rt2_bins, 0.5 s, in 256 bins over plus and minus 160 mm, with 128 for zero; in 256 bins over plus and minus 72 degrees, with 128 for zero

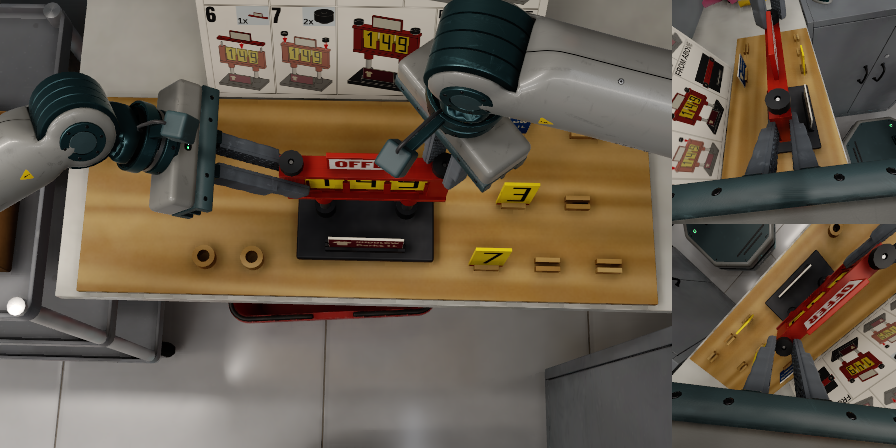R 587 -101 209, 0 0 -100, 80 60 0, 23. L 587 59 145, 0 -74 -67, -100 0 0, 15. Base. Camera 314 -18 1040, 24 3 -97, 3 -100 -3

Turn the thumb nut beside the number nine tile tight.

0 128 128 128 128 128 28 254 128 128 128 128 128 128 255 128 128 128
